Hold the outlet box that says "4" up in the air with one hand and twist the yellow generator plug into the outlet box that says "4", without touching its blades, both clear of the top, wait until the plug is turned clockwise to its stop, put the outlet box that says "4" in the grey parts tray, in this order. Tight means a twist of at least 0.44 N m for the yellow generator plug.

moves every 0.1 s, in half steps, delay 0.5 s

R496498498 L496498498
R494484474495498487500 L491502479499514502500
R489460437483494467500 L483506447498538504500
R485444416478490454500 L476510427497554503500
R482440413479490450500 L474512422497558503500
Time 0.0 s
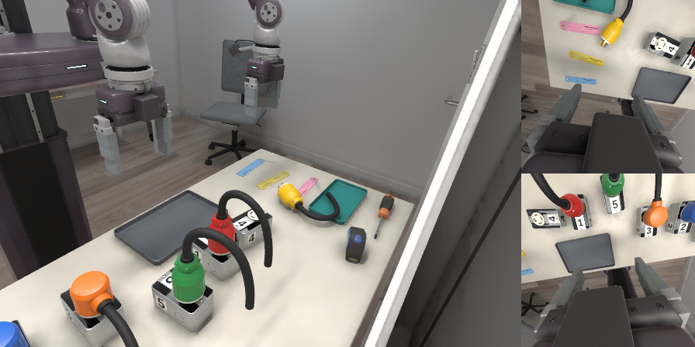C530 R450565368499600500442499418094e405453371 L504562442500600500442500418094e461449446

R484442422484492448500 L477514426497556503500
R489446433489492448500 L480514427495556502500
R489450442493492448500 L483516430493556501500
R490452446500492448500e458494472 L484518433494556500500e502512479
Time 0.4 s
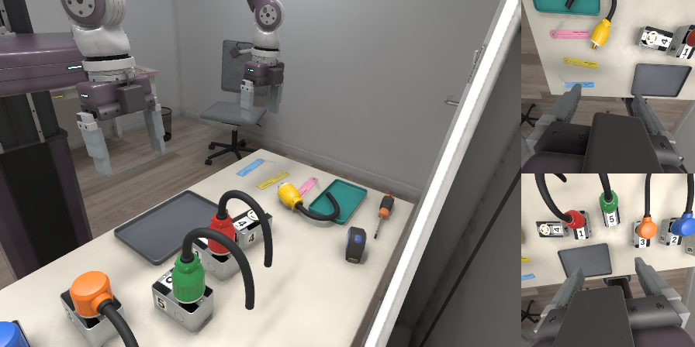C530 R449559359515599492445502416094e399448369 L502564435498600500428498431094e461450443

R492458456506492448500 L486520434494556500500
R495462465510490448500 L486522434496556500500
R494470478516488450500 L488524439494556500500
R493474491522486453500 L491524442492556499500
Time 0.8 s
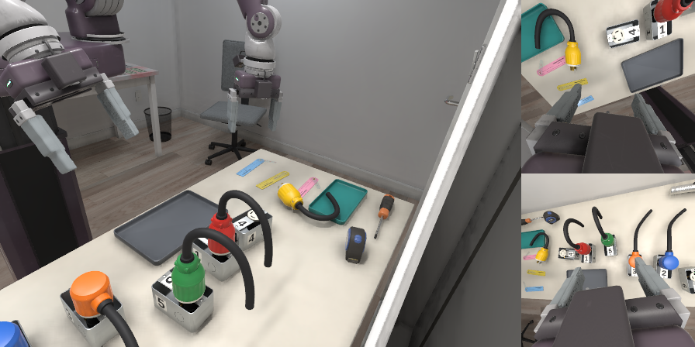C530 R446547343553584486454515412094e379442365 L498567418495600499405495468094e461453433

R494478500526484452500 L492526445490556498500
R496484505527482455500 L496528446490556498500
R496488509526478457500 L499530450491556496500
R497490514526474457500 L502532453491554496500
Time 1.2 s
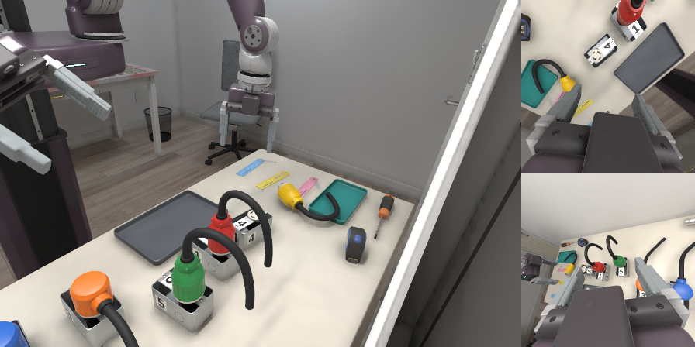C530 R445539334582558496471535411094e373443357 L495572404494600498401494511094e461458424

R496492520526472459500 L500524468493540497500
R495496524523470460500e534582438 L501510487496518498500e502512496
R494498526519468460500 L500500500e501504498
R496500526517466459500 Le503498499
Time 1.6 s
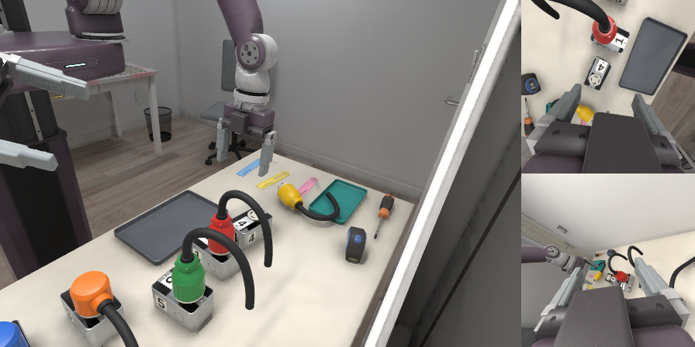C530 R444535334595526516497558419094e374452344 L494578392493600495415496552094e462465417

R495500522512474470500
R495500511505488487500 L499498502
hold
hold
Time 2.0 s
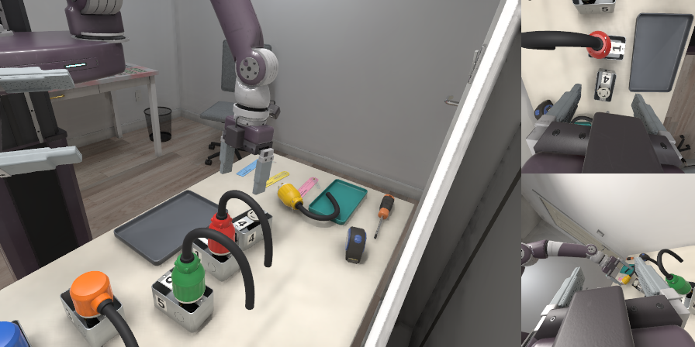C530 R444533338592492539534567434094e379468330 L494583386493600493430499571094e462471413

hold
hold
hold
hold
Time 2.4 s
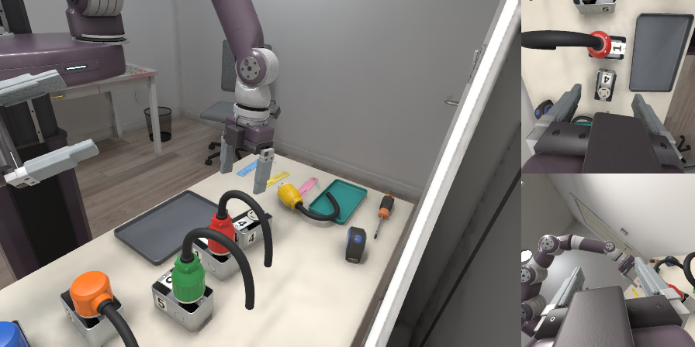C530 R443533342582474551554564446094e384481326 L494583386493599493429500571094e463470413

L497496503
hold
hold
R499498502 L499500502
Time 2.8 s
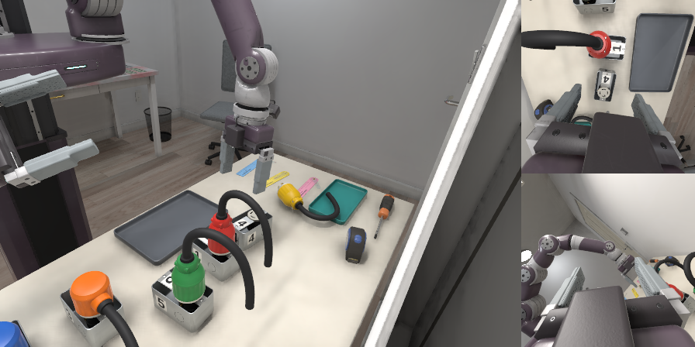C530 R443533342582474551554564446094e384481326 L494583386493599493429500571094e463470413

R499500502
R499508502e499514502 L499508502e500514500
R499524502e499528502 L499524502e500530500
R497538501e499542502 L497540501e500544500
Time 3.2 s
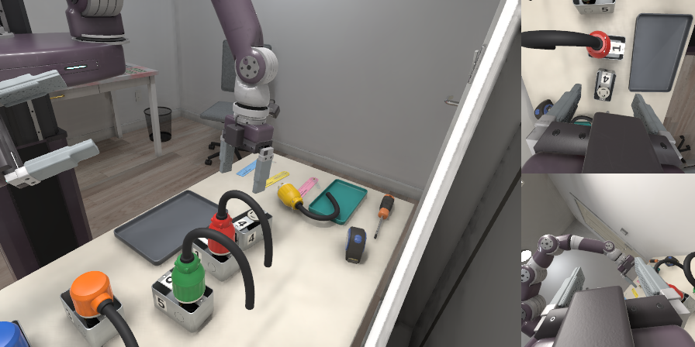C530 R443533342582474551554564446094e384481326 L494582386493599493429500571094e463470413

R497548501e500552500 L498548499e502552501
R499554502e503558497 L497554501e503556499
R499552502e503554497 L499552502e503552499
R497546501e501548498 L499546502e502548501
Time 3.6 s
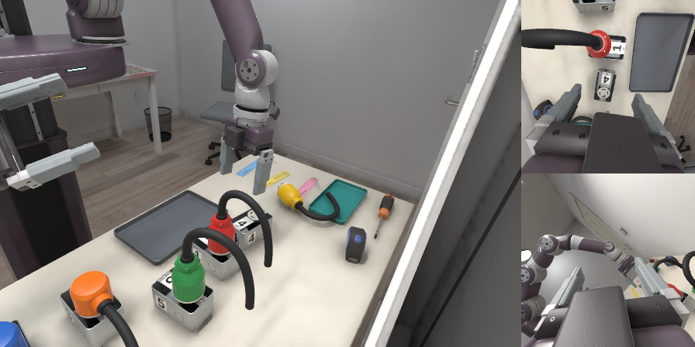C530 R443535342582474551554564446094e384483326 L494584386493599493429500571094e463471413

R497536503e499540502 L499534502e499540502
R498518504e498522504 L499516502e497524501
hold
hold
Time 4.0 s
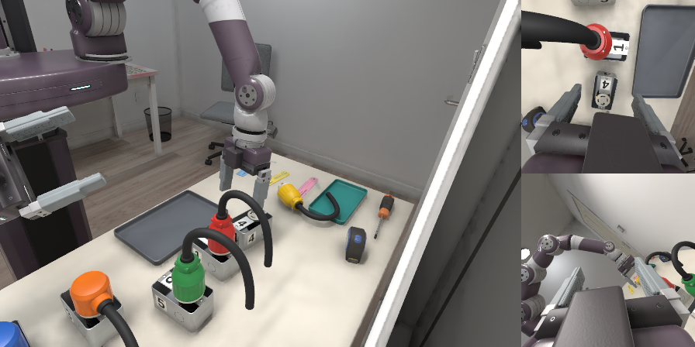C530 R443548342582474551554564446094e384496326 L494597386493599493429500571094e463485413

hold
hold
hold
L498532499
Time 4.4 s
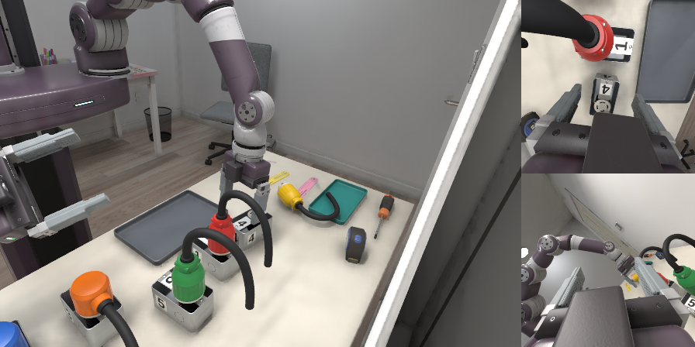C530 R443553342582474551554564446094e384501326 L494602386493599493429500571094e463490414

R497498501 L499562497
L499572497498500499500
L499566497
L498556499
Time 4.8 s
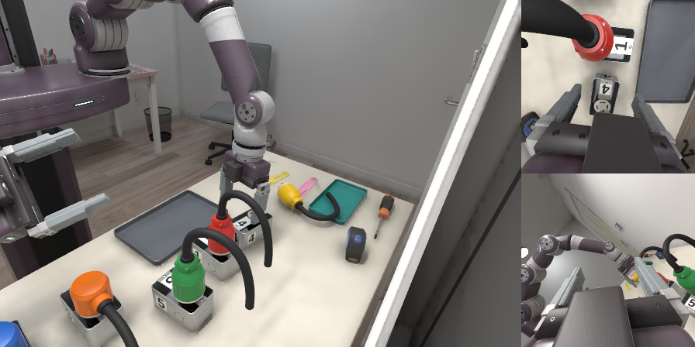C530 R443553342582474551554564446094e384501326 L494602386493599493429500571094e463490413

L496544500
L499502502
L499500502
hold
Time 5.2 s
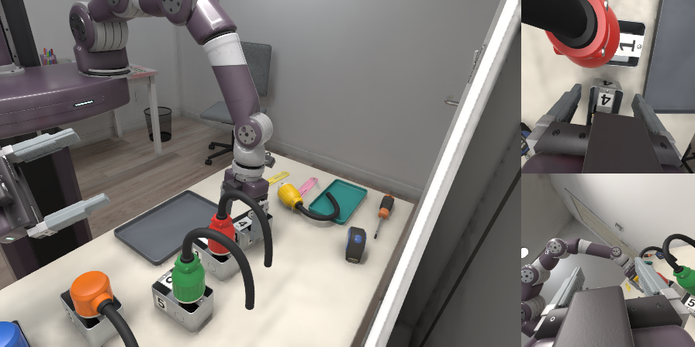C530 R443553342582474551554564446094e384501326 L494615386492599493429500571094e465499412

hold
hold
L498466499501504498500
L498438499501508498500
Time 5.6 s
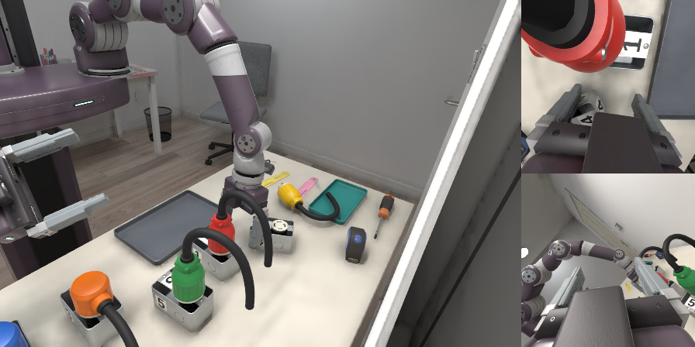C530 R443553342582474551554564446094e384501326 L495618385493599492429500571094e466503411

L502438501500518496500
L507454503501528492500
L515474506503540488500
L519488508503550486500
L521492507503552486500
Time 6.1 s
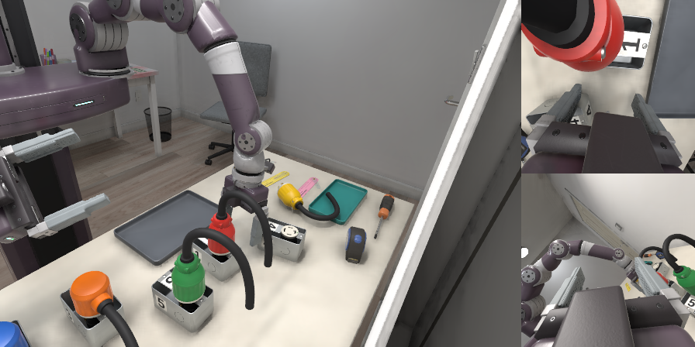C530 R443553342582474551554564446094e384501326 L495615385493600493430501571094e465501411

L521492507503552486500
L520492508504554484500
L520492508502554484500
L521490507502552484500
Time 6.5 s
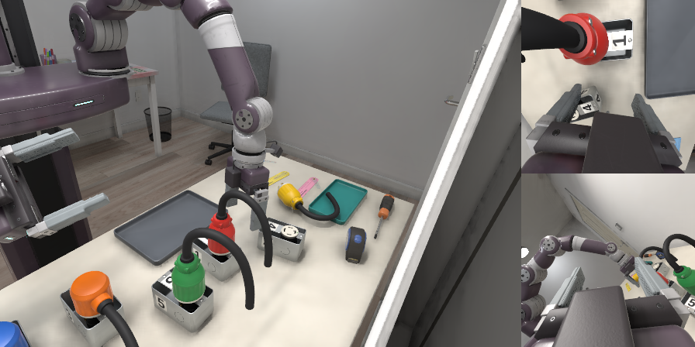C530 R443553342582474551554564446094e384501326 L497605385498600494447504585094e463492412

L521490507502552484500
L521492507502552484500
L519492506503548486500
L511494505501530492500
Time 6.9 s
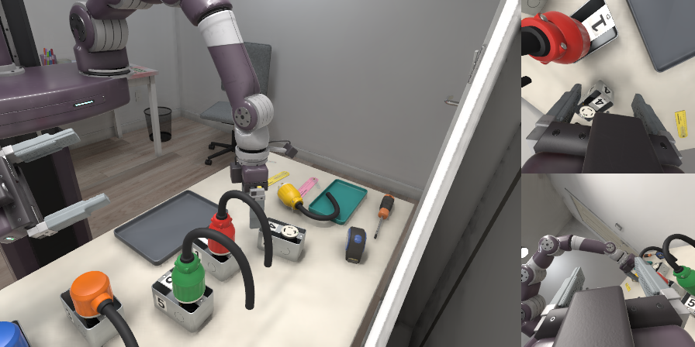C530 R443553342582474551554564446094e384501326 L502604387507600496486505599094e462491413

hold
hold
hold
hold
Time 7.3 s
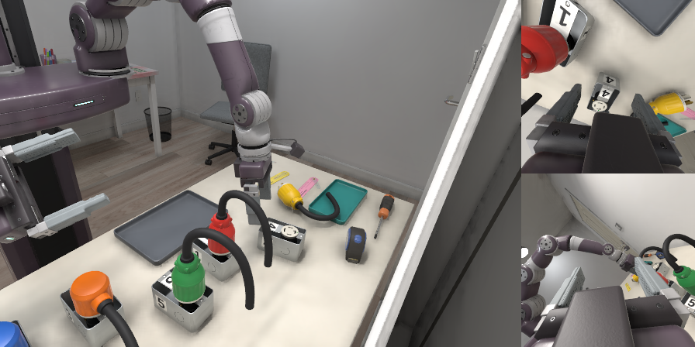C530 R443553342582474551554564446094e384501326 L507602388517598493528502596094e462489414

hold
L497498501
hold
L497498501
hold
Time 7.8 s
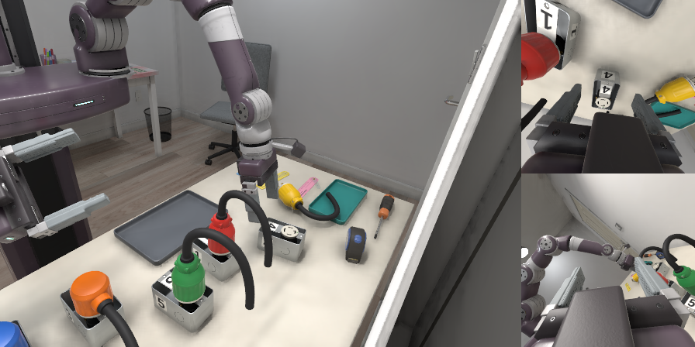C530 R443553342582474551554564446094e384501326 L508602388519598491540500592094e462489415

hold
L505530498
L511562494500502500500
L516572492
L516564492
L511556494
L508542497
L503522499
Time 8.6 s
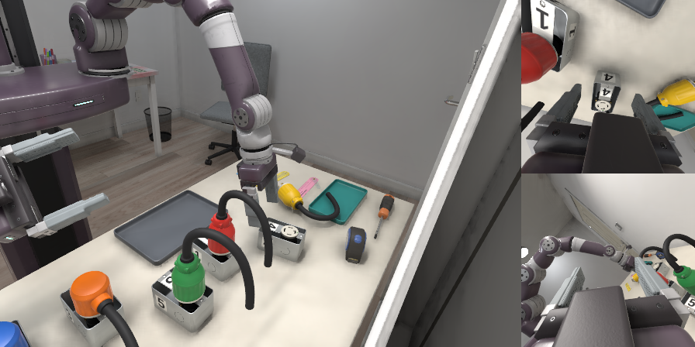C530 R443553342582474551554564446094e384501326 L509606388519598491540500592094e463491414

L500506500
hold
hold
hold
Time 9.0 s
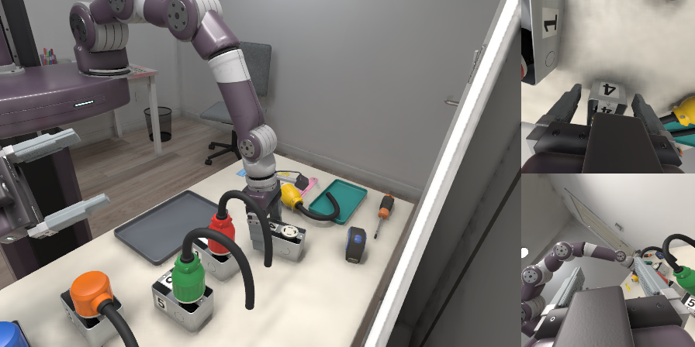C530 R443553342582474551554564446094e384501326 L512620386518598492541500591094e467506412

hold
hold
L500496500
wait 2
L499498502
hold
L499498502500500500460
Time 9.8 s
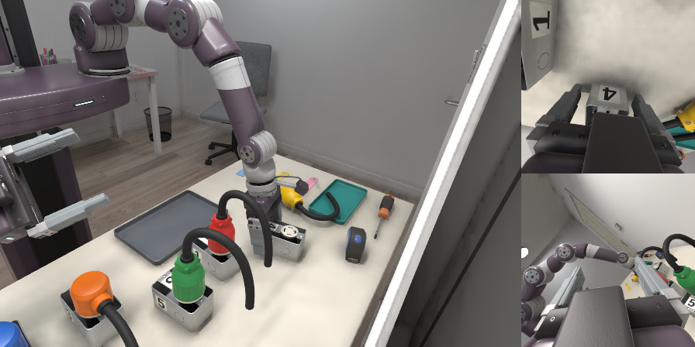C530 R443553342582474551554564446094e384501326 L512622386519598491541500591094e467509412

L499498502500500500460
L497498501501500498460
L497498501501500498460
L497498501500500500490
L499498502500500500490
L498480504498500499490
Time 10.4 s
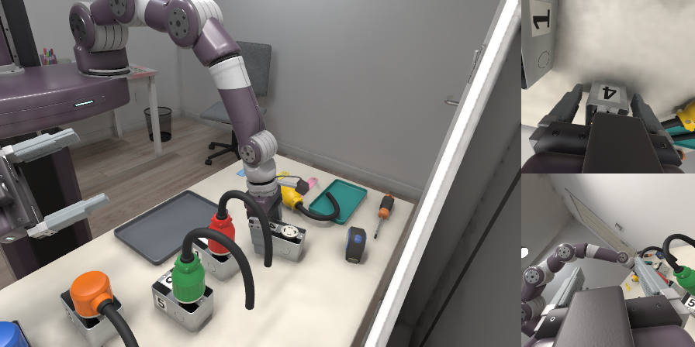C530 R443553342582474551554564446094e384501326 L513622386519598491541500591074e467509412

L498448510499498497500
L501418513495492491500
L501406518490484487500
L503398519483476482500
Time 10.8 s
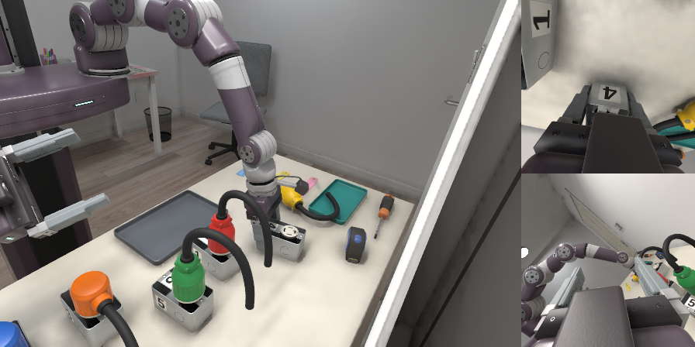C530 R443553342582474551554564446094e384501326 L513622386519598492541500591064e467509412

L504396517477468478500
L500402511468466478500
L494404504459468483500
L487412499455472488500
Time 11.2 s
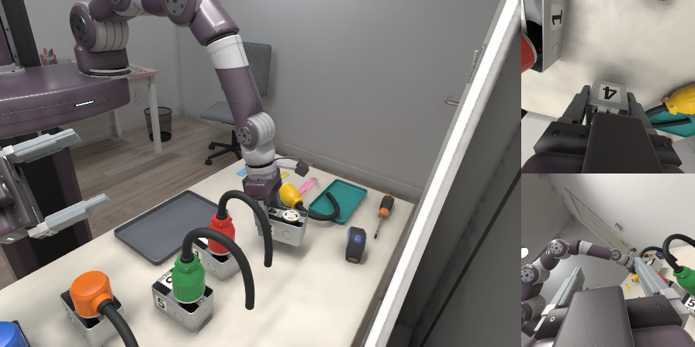C530 R443553342582474551554564446094e384501326 L513610388524597489537501593064e465499414

L485416494452474491500
L483420489448478496500
L478426485446482504500
R503496503491500496500 L475430483446486510500
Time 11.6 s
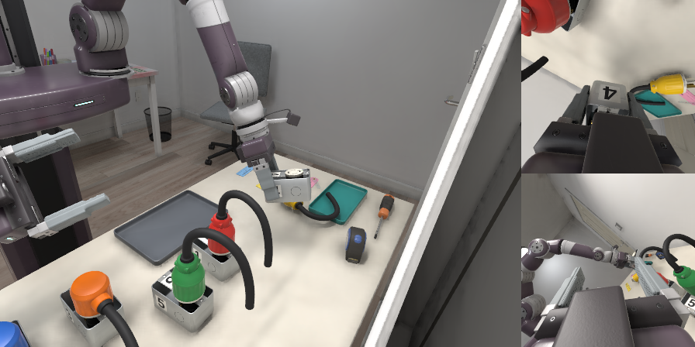C530 R443553342582474551554564446094e384501326 L513589390541588477516518597064e455483422

R510490508469496485500 L472434480445490514500
R516486513455494477500 L468438478446492517500
R518488514452494476500 L468444478448496522500
R519488512450494473500 L464448477448502526500
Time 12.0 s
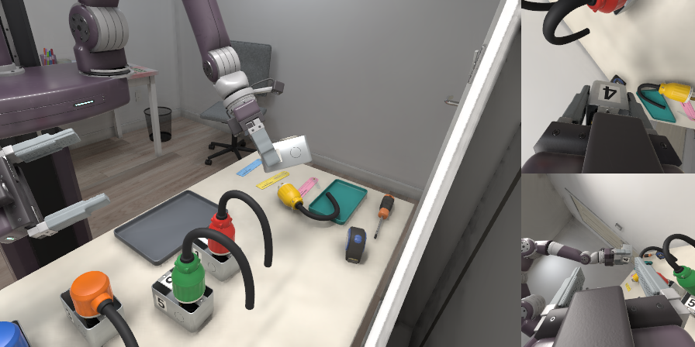C530 R443553342582474551554564446094e384501326 L509571388551573455499552585064e448470429

R519488512451492471500 L462450476451506530500
R517488511453492472500 L460454475454508533500
R517488511453492472500 L459458474458512535500
R517488511454492470500 L457460474461516538500
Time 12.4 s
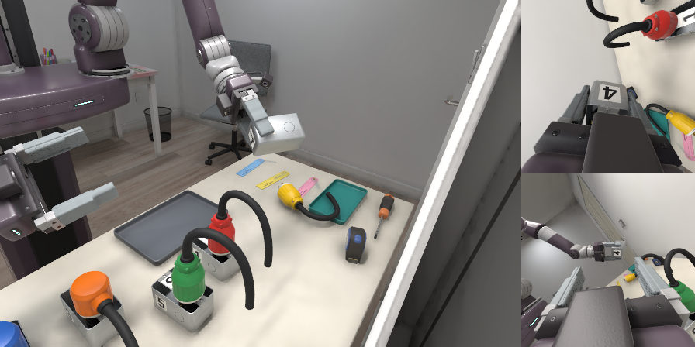C530 R446551344577477559562542434094e385500327 L503558384548557433485580557064e445464435

R517488511455490468500 L456464475462520541500
R511490509465492475500 L455468477466524540500
R505494504484496487500 L453470477473526541500
L453474478476530542500
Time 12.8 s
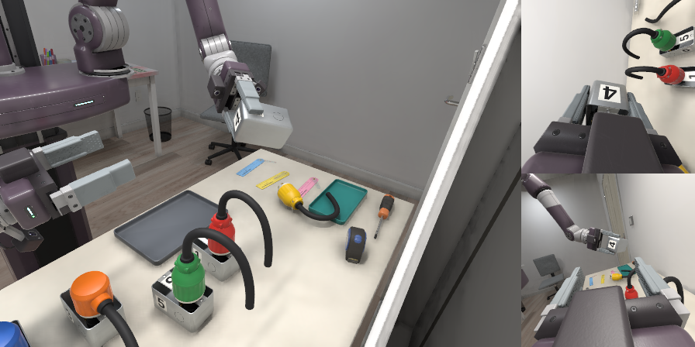C530 R450549346569485571572502430094e387498329 L495548378533540414465589528064e447462438

R497498501500500500500 L453476478479534541500
L452480480484538539500
L451484482489540539500
L451486482491542537500
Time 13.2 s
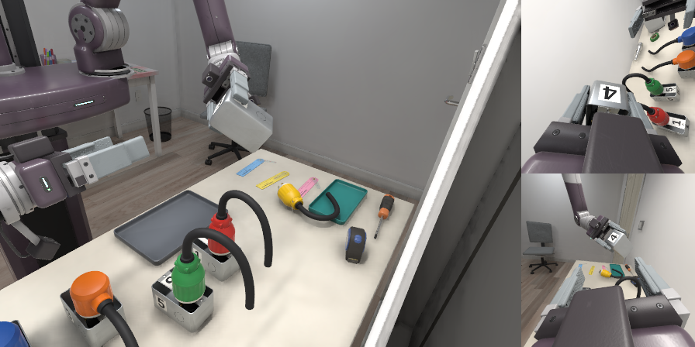C530 R454547348562493578572467439094e388495332 L485541373508523403441580513064e451465438

L452488485497544533500
L451492487500546530500
L453492489503548529500
L463494491504540521500
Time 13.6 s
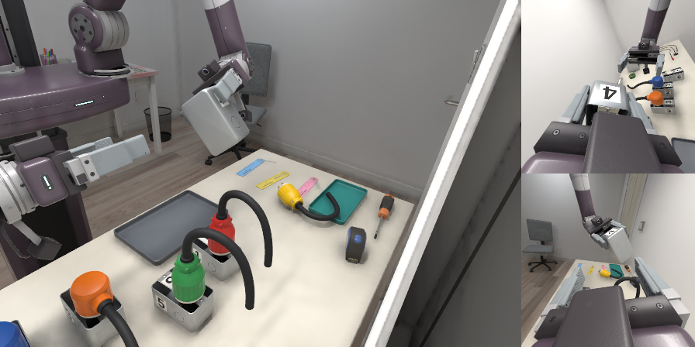C530 R454547348562493578572467440094e389495332 L475537368477508403423560523064e457470435

L480496496501520509500
hold
R497498503
hold
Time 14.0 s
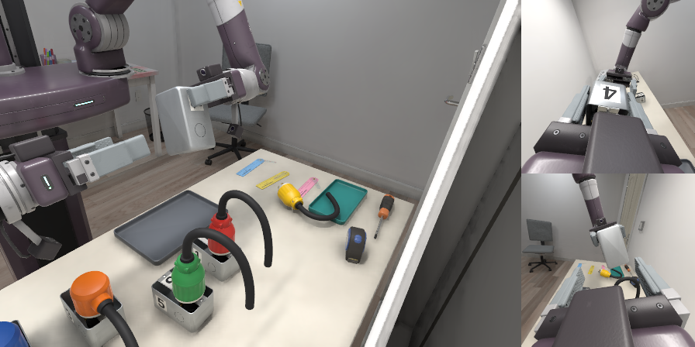C530 R454547348562493578572467439094e389495332 L465535365445497417423539550064e462478429

hold
hold
R497498501
R497496503
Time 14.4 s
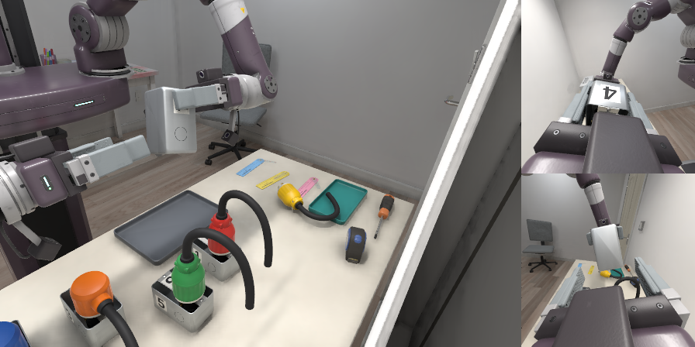C530 R454547348562493578572467439094e389495332 L462535364434494425428533561064e464482425

hold
R497498501
hold
R498498504
R515498521498500499500
R533496542496500498500
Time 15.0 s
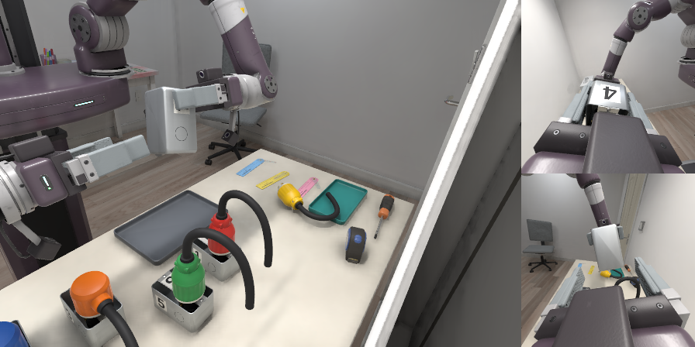C530 R454547348562493578572467439094e389495332 L462535364434494425428533561064e464482425

R542494552
R542496552497502501500
R537496547
R530496543
R524496536
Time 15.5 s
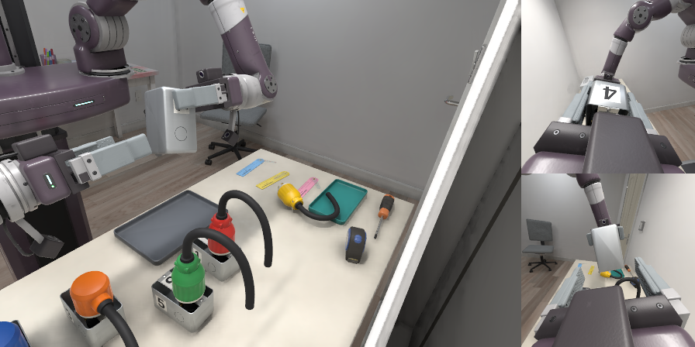C530 R455547350562494578573467440094e390495333 L462535364434494425428533561064e464482425

R520496530
R512496518
hold
hold
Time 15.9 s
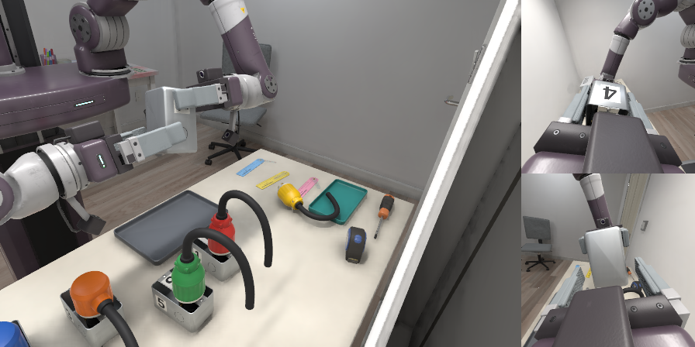C530 R465546361562495578572466440094e395494339 L462535364434494425428533561064e464482425

R496498498499500497460
R498498499499500497460
R497498501500500500460
hold
